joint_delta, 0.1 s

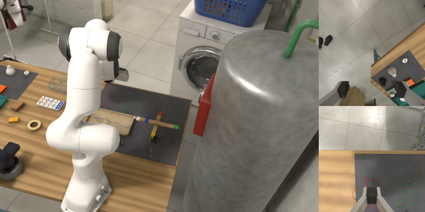R joints 14 26 1 128 -14 11 -157, 627 -197 89, 26 3 -97, 10 -100 0, 0. L joints -64 67 84 97 -68 79 -189, 722 419 227, 6 -2 -100, -62 -79 -2, 80. Camera -525 -775 1218, 68 17 -72, 32 -95 7

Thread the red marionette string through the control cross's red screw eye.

R507491495505501505512500
